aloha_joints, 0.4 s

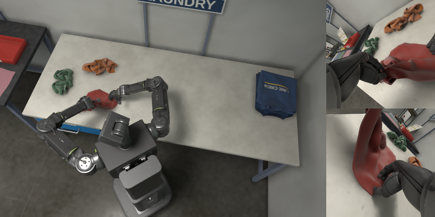R joints 78 32 -117 81 62 -21 31, 573 -104 814, 0 1 -100, 77 64 1, 27, tips 13 21 104, 17 59 105, 3 61 105, -11 58 102, -23 60 92. L joints 91 27 -113 98 47 -65 94, 568 78 928, 0 0 -100, -99 -10 0, 1, tips 14 -35 103, 18 -49 105, 4 -48 105, -10 -42 101, -23 -45 92. Torso joints 763. Base. Camera -373 64 2467, 38 -24 -89, -50 -86 2
[1.595, 0.472, -1.975, 1.718, 0.827, -1.132, 1.648, 0.01, 0.014, -0.035, 0.103, 0.018, -0.049, 0.105, 0.004, -0.048, 0.105, -0.010, -0.042, 0.101, -0.023, -0.045, 0.092, 1.368, 0.560, -2.036, 1.408, 1.089, -0.364, 0.540, 0.33, 0.013, 0.021, 0.104, 0.017, 0.059, 0.105, 0.003, 0.061, 0.105, -0.011, 0.058, 0.102, -0.023, 0.060, 0.092, 0.763, 0.000, 0.000, 0.000]

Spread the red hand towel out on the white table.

[1.596, 0.472, -1.974, 1.719, 0.828, -1.133, 1.648, 0.00, 0.015, -0.052, 0.095, 0.017, -0.039, 0.101, 0.004, -0.042, 0.103, -0.010, -0.042, 0.101, -0.023, -0.046, 0.092, 1.362, 0.556, -2.039, 1.401, 1.088, -0.362, 0.538, 0.00, 0.014, 0.040, 0.099, 0.017, 0.047, 0.102, 0.003, 0.053, 0.103, -0.011, 0.052, 0.102, -0.023, 0.054, 0.092, 0.762, 0.000, 0.000, 0.000]
